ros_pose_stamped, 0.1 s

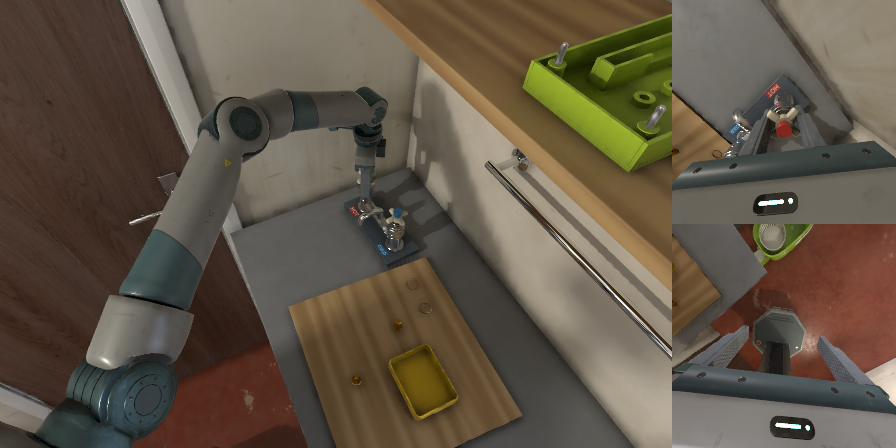R 362 3 328, 0 0 -100, 0 -100 0, 128. L 188 939 109, 0 0 -100, -23 97 0, 43. Camera 431 202 956, -26 55 -79, 93 36 -5
right_pose: {position: {x: 0.3623, y: 0.0030, z: 0.3276}, orientation: {x: 1.000, y: 0.000, z: -0.001, w: 0.001}}
right_gripper: {position: 0.1280}
left_pose: {position: {x: 0.1880, y: 0.9393, z: 0.1086}, orientation: {x: 0.114, y: -0.993, z: -0.001, w: 0.001}}
left_gripper: {position: 0.0433}

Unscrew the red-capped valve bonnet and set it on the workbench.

right_pose: {position: {x: 0.3623, y: 0.0027, z: 0.3276}, orientation: {x: 1.000, y: -0.001, z: -0.001, w: 0.001}}
left_pose: {position: {x: 0.1867, y: 0.9289, z: 0.1409}, orientation: {x: 0.114, y: -0.993, z: -0.002, w: 0.001}}
left_gripper: {position: 0.0334}
